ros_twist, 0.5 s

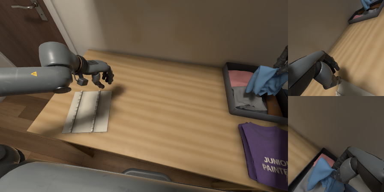R 577 -460 216, 4 -2 -100, 99 -9 4, 1, tips 15 32 124, 24 48 124, 6 50 126, -13 48 121. L 465 226 146, 1 0 -100, -86 50 -1, 18, tips 17 -30 123, 25 -63 124, 6 -64 124, -14 -64 121. Base. Head 8 55. Camera 122 10 580, 57 8 -82, 14 -99 0

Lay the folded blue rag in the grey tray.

right_twist: {linear: {x: -0.017, y: 0.000, z: -0.028}, angular: {x: 0.00, y: 0.00, z: 0.00}}
right_gripper: {position: 0.000}
right_thumb: {thumb_x: 0.000, thumb_y: 0.000, thumb_z: 0.000}
right_index: {index_x: 0.000, index_y: 0.000, index_z: 0.000}
right_middle: {middle_x: 0.000, middle_y: 0.000, middle_z: 0.000}
right_ring: {ring_x: 0.000, ring_y: 0.000, ring_z: 0.000}
left_twist: {linear: {x: 0.000, y: 0.000, z: 0.000}, angular: {x: 0.00, y: 0.00, z: 0.00}}
left_gripper: {position: 0.018}
left_thumb: {thumb_x: 0.000, thumb_y: 0.000, thumb_z: 0.000}
left_index: {index_x: 0.000, index_y: 0.000, index_z: 0.000}
left_middle: {middle_x: 0.000, middle_y: 0.000, middle_z: 0.000}
left_ring: {ring_x: 0.000, ring_y: 0.000, ring_z: 0.000}
cmd_vel: {linear: {x: 0.000, y: 0.000}, angular: {z: 0.000}}
head: {pan: 0.00, tilt: 0.00}
